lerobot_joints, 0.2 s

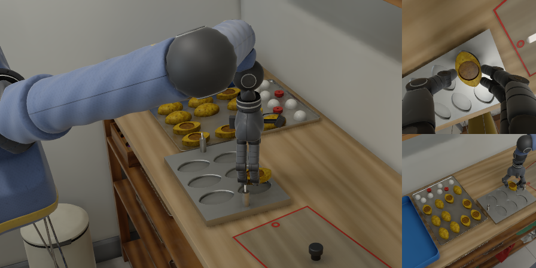R joints 136 57 -135 125 -73 16 -79, 606 -387 70, 1 0 -100, -64 -76 0, 49, tips 0 -37 176, 15 34 178, -15 36 178. Torso joints 536. Base. Camera -160 -1623 958, 40 79 -47, 87 -48 -6
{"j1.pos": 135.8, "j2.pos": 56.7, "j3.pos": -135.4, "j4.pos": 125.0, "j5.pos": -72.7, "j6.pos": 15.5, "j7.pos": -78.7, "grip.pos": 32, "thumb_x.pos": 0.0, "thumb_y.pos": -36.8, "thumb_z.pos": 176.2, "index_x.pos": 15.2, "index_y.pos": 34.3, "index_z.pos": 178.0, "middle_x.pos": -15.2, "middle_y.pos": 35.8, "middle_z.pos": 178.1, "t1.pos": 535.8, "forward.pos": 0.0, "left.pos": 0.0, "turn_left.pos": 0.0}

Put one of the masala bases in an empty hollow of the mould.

{"j1.pos": 135.0, "j2.pos": 57.0, "j3.pos": -135.7, "j4.pos": 125.1, "j5.pos": -72.1, "j6.pos": 14.6, "j7.pos": -83.6, "grip.pos": 23, "thumb_x.pos": 0.0, "thumb_y.pos": -32.3, "thumb_z.pos": 175.2, "index_x.pos": 15.2, "index_y.pos": 30.8, "index_z.pos": 177.3, "middle_x.pos": -15.2, "middle_y.pos": 31.7, "middle_z.pos": 177.5, "t1.pos": 535.7, "forward.pos": 0.0, "left.pos": 0.1, "turn_left.pos": 0.0}
